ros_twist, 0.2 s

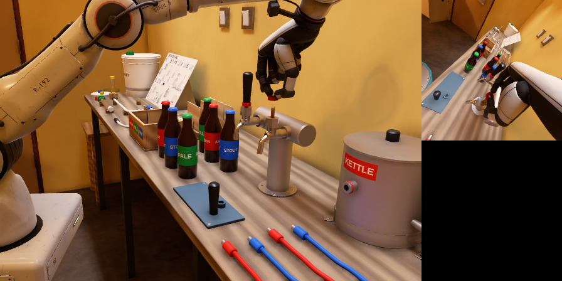R 663 183 281, 1 0 -100, -33 95 0, 7, tips 24 46 154, 25 84 156, 9 64 90, -14 60 80, -31 60 72. Base. Camera 449 -704 467, 7 95 -31, 100 -6 1

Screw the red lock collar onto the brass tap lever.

twist: {linear: {x: 0.005, y: -0.004, z: -0.064}, angular: {x: 0.00, y: 0.00, z: 0.00}}
gripper: {position: 0.000}
thumb: {thumb_x: 0.007, thumb_y: 0.005, thumb_z: -0.002}
index: {index_x: 0.000, index_y: 0.000, index_z: 0.000}
middle: {middle_x: 0.000, middle_y: 0.000, middle_z: 0.000}
ring: {ring_x: -0.001, ring_y: 0.006, ring_z: -0.004}
little: {little_x: 0.000, little_y: 0.000, little_z: 0.000}
cmd_vel: {linear: {x: 0.000, y: 0.000}, angular: {z: 0.00}}
